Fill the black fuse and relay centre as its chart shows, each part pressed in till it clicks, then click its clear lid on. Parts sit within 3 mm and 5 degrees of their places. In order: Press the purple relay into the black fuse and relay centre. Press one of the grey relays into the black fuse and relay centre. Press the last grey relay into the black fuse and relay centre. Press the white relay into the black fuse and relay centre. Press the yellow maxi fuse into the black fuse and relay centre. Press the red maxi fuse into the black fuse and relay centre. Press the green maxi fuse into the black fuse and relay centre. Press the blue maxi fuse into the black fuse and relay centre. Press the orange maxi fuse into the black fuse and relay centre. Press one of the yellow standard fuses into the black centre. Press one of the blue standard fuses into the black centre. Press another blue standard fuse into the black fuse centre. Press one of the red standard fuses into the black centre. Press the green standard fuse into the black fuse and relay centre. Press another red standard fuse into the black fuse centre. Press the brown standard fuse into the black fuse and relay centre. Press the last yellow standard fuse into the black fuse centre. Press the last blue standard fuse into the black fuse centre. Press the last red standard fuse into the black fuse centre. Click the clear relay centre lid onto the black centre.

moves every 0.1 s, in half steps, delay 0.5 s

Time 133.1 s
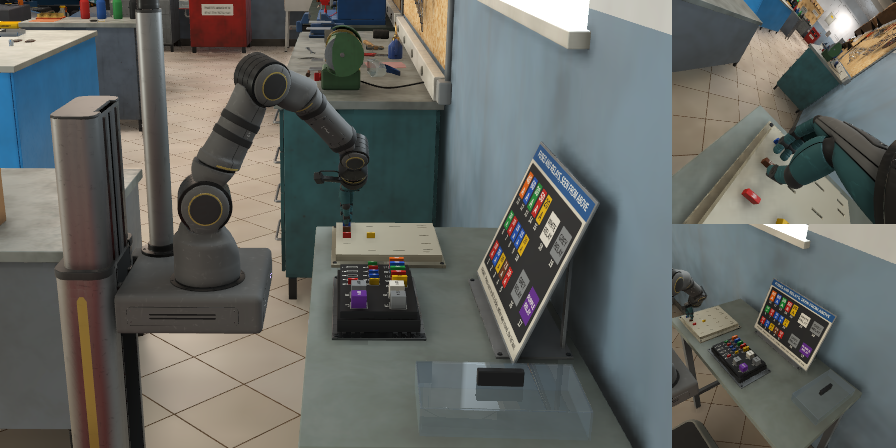C518 R505666753499600500501500600016t513525604i520554606m505554605e464572680

hold
hold
hold
R502498496
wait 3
R501502498t500503500i500497500m500498500
Rt500505500i500494500m500495500
R500502500
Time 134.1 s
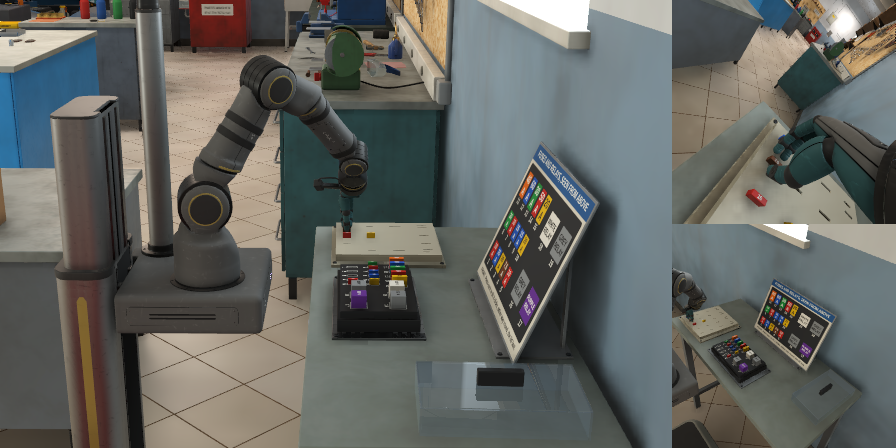C518 R505669753500600500500500600016t513525604i520554606m505554605e467573681

Rt500504500i500494500m500495500
Rt500504500i500494500m500495500
R501496498t500504500i500494500m500495500
R501482498t500501500i500495499m500495500
R501464494t500503499i500497499m500499499
R502444474t501509497i499496498m500498498
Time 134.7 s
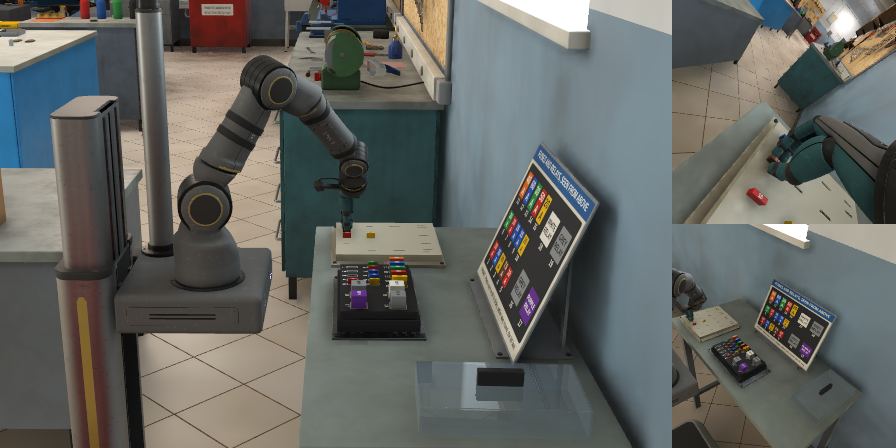C518 R505669753500600500500500600007t513529604i520549606m505550605e467574681

R504434448t501514495i499495498m500497497
R503444412i498494497m500495497
R505462386t501513495i498493497m499494497
R504482370
R505492364
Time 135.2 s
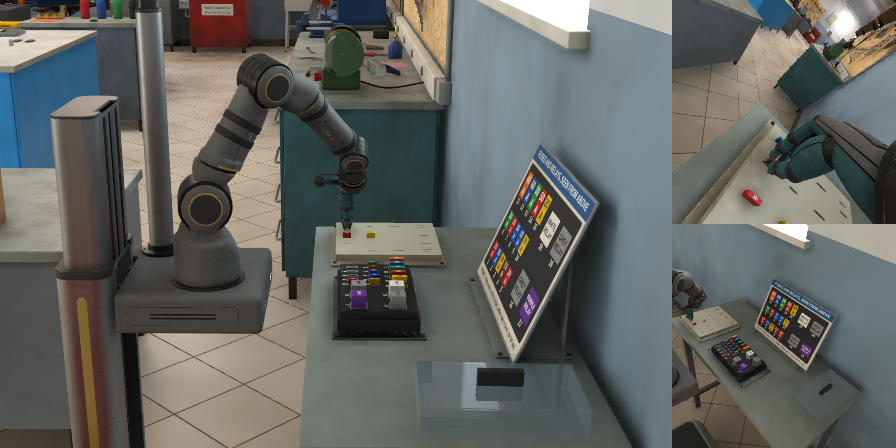C518 R505665753500600500500500600003t513530605i520544606m505546606e465573681

R504498361499498502500t502512496
R506500362
R506502362
R506502362
R504502361
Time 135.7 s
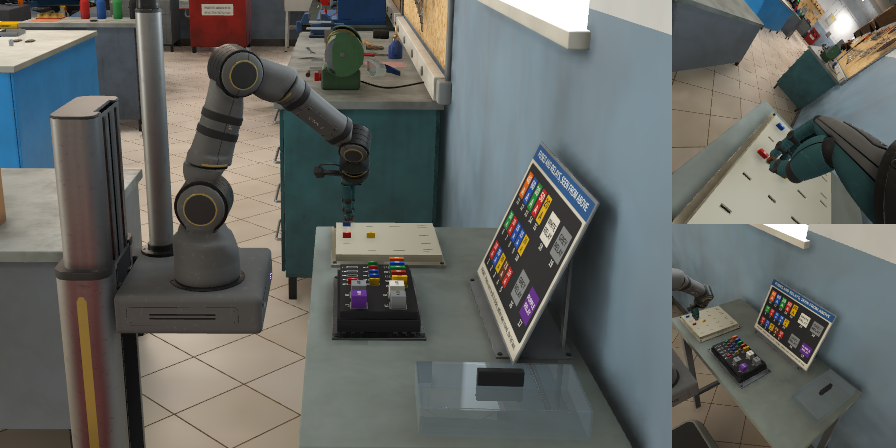C518 R506656732501600500500500600000t513532604i520544606m505546605e452567675

R504500361
R506500362
R505502364
R504510375
R504518388
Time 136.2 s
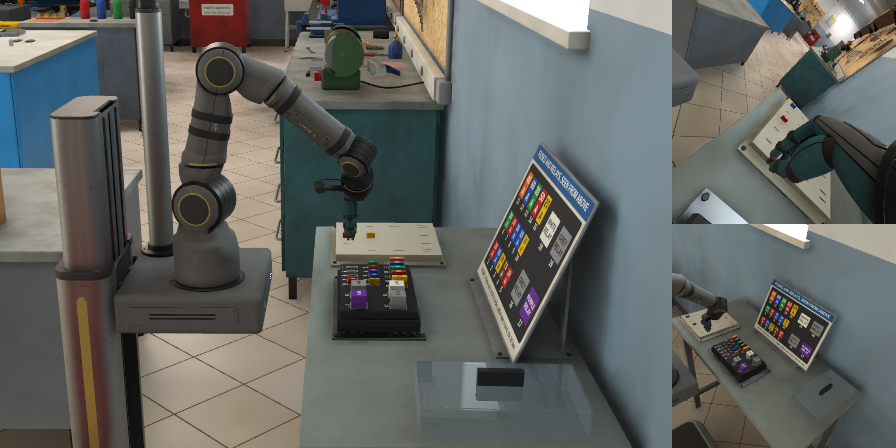C518 R507656702500600500500500600001t513532604i520544606m505546605e446565671

R503528421
R502532452
R502524479
hold
hold
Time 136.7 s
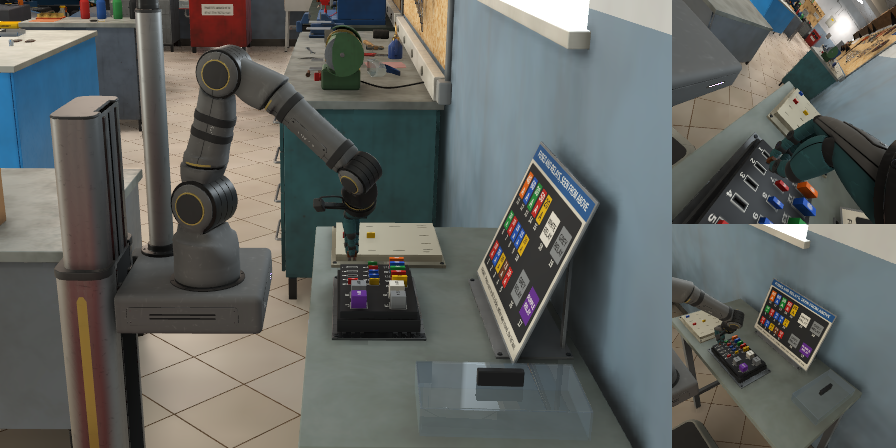C518 R508657673500600500500500600001t513532604i520544606m505546605e448566666

hold
hold
hold
R499500502
hold
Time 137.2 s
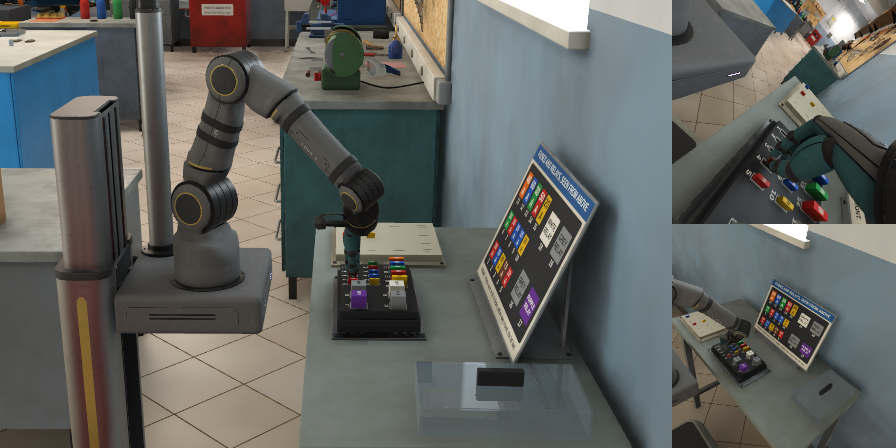C518 R508661664500600500500500600001t513532604i520544606m505546605e454568662

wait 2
R501500498507508499500
R502502496513514500500
R502506496
R502510496
R501510498503502499500
R500508500
hold
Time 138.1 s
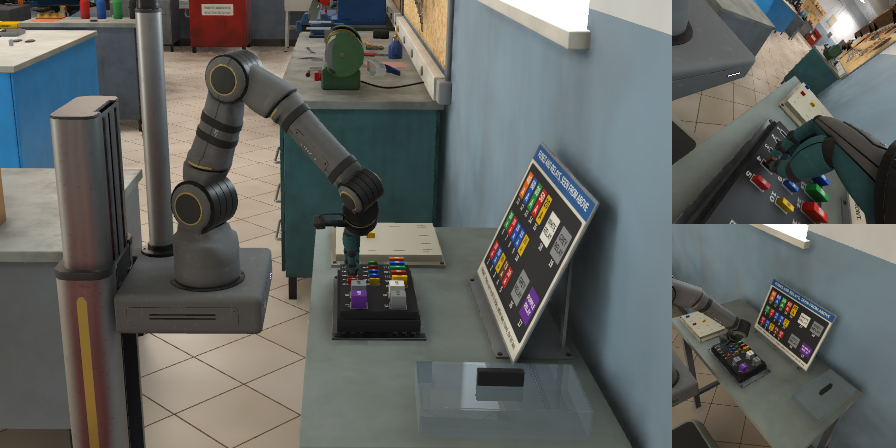C518 R508661665500600502502498600001t513532604i520544606m505546605e454568662

hold
hold
R503506499t503518493i497490496m500493497
R503508499t504520491i497489495m500492496
R500512500
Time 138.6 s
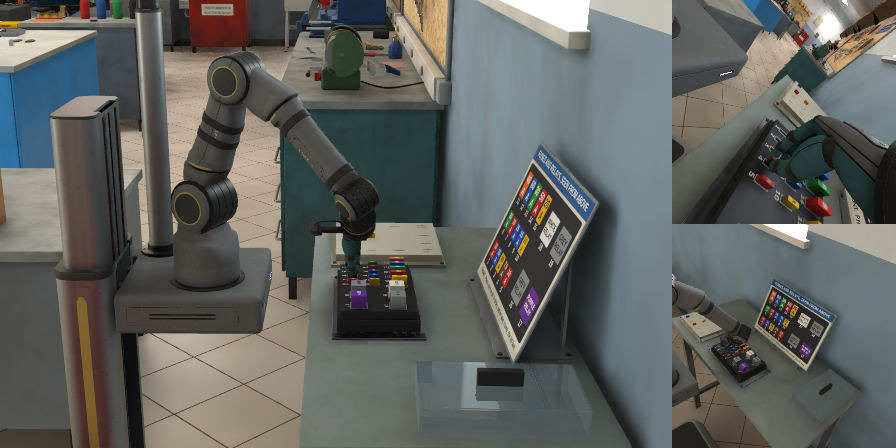C518 R508663665501600506506494600000t513532604i520544606m505546605e455568661

R500514500
R500518500i498488495
R501520498t503519492m499491496
hold
hold
